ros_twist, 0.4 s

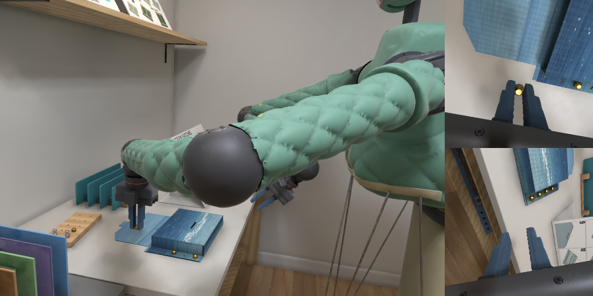R 448 -20 84, 71 -3 -71, 71 -3 71, 24. L 767 247 76, 1 0 -100, -100 4 -1, 13. Base. Camera 357 1085 517, 19 -96 -22, -98 -21 5

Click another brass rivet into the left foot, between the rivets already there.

right_twist: {linear: {x: 0.000, y: 0.000, z: 0.000}, angular: {x: 0.00, y: 0.00, z: 0.00}}
right_gripper: {position: 0.024}
left_twist: {linear: {x: -0.264, y: 0.004, z: -0.020}, angular: {x: 0.00, y: 0.00, z: 0.00}}
left_gripper: {position: 0.000}
cmd_vel: {linear: {x: 0.000, y: 0.000}, angular: {z: 0.000}}
